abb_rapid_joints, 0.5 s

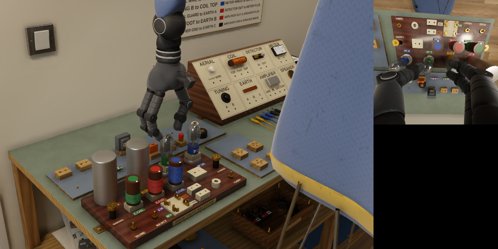R joints 99 17 -113 120 -67 -2 101, 564 37 183, -2 3 -100, 0 100 3, 53, tips 0 -39 177, 15 37 178, -15 37 178. Torso joints 846. Base. Camera -166 665 670, 65 -62 -44, -68 -73 4
MoveAbsJ [98.9,16.7,-112.7,120.0,-66.8,-1.9,101.3], vmax, fine, tool0;
g_MoveTo 53.3;
Set_thumb [0.0,-38.8,176.7];
Set_index [15.2,36.9,177.7];
Set_middle [-15.2,37.0,178.0];
Set_torso [846.0];
Set_base [0.0,0.0,0.0];

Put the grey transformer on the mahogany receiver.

MoveAbsJ [98.3,15.9,-114.7,103.8,-66.0,3.4,86.4], vmax, fine, tool0;
g_MoveTo 53.5;
Set_thumb [0.0,-38.8,176.8];
Set_index [15.2,37.0,177.7];
Set_middle [-15.2,37.2,178.0];
